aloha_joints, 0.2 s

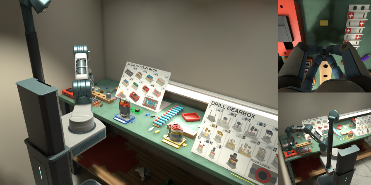R joints -45 -4 39 74 0 66 95, 485 475 75, 0 0 -100, 69 -72 0, 20, tips 0 -19 157, 19 0 157, 0 20 157, -20 0 157. Torso joints 577. Base. Camera -611 -928 791, 72 56 -41, 62 -79 1
[-0.794, -0.064, 0.685, 1.296, 0.001, 1.157, 1.661, 0.12, 0.000, -0.019, 0.157, 0.019, 0.000, 0.157, 0.000, 0.020, 0.157, -0.020, 0.000, 0.157, 0.577, 0.000, 0.000, 0.000]

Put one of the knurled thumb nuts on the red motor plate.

[-0.794, -0.064, 0.687, 1.295, 0.001, 1.158, 1.661, 0.03, 0.000, -0.013, 0.154, 0.009, 0.000, 0.152, 0.000, 0.009, 0.152, -0.010, 0.000, 0.152, 0.577, 0.000, 0.000, 0.000]
